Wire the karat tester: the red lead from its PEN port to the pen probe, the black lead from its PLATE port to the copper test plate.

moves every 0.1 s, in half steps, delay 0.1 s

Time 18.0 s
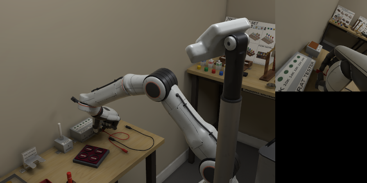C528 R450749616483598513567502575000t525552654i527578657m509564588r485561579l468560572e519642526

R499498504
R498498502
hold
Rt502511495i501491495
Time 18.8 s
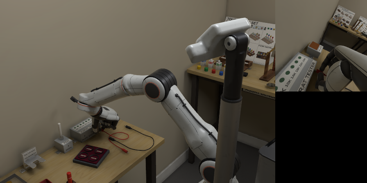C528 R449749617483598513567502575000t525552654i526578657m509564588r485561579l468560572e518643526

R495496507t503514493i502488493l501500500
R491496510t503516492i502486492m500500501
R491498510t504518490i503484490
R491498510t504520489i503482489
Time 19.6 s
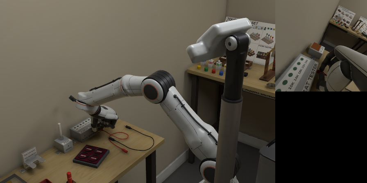C528 R447749619483598513566502575000t522553654i526578657m509565589r486561579l469560571e516645528

hold
hold
R498496502t508520489
R504496499
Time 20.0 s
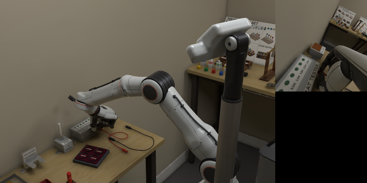C528 R447749619483598513566502575000t522553654i526578657m509565589r486561579l469560571e516645528

R506498497
R506498497
R506496497
Rt506517491i503485491
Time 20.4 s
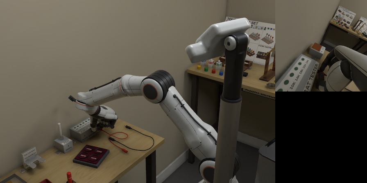C528 R447749619483598513566502575000t523553654i526578657m509565589r486561579l469560571e517644528

hold
Rt506519490i503483490
Rt505515492i503487492
R502498500t501505498i500495498
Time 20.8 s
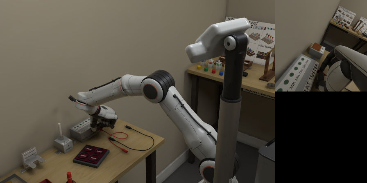C528 R448749619483598513566502575000t525553655i530578657m509565589r486561579l469560571e517644528

Rt498499500i496500500l500500501
R500496500t499498500i498501500l500500501
R502496500t500498500i499502500l501500500
Rt500498499i499503499l501500500
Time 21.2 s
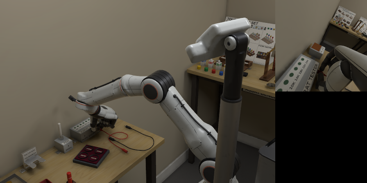C528 R447749619483598513566502575000t523551655i526579657m509565589r486561579l468560572e517644528

Rt500495500i499507499m500499503r500499502l501499501
Rt501493500i499510499m500498509l501497506
Rt501495500m500497510r500497509l501498505
Rm500498511r500498505l501497508
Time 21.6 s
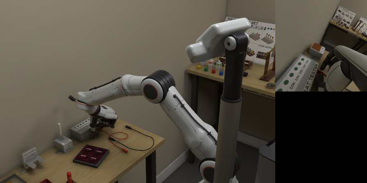C528 R447749619483598513566502575009t524545655i525588656m509563595r486560581l469558575e517644528

R502494500t500499500i500501500m500500508r500498509l501499505
R508478497498500500500m500500503r500499507l500500504
R513460492498498500500m500501503r500499506l501500502
R518450485502484500500l501500502
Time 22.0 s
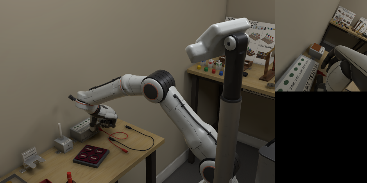C528 R448746619483598512566503575011t524543654i525590656m509562603r486557592l469556582e519642526

R521454482506468499500l501500502
R523464480510454498500r500500501l500500502
R525478478512448498500l500499502
R524488476512444498500
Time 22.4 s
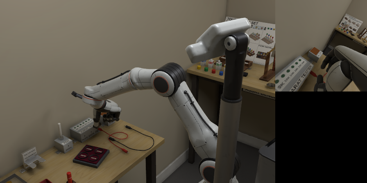C528 R452737615481597512544497590012t524543654i525590656m509562605r486557594l469556584e531631519

R520492476510444500500
R518496477508446501500
R520498476508444501500
R518500477508444501500
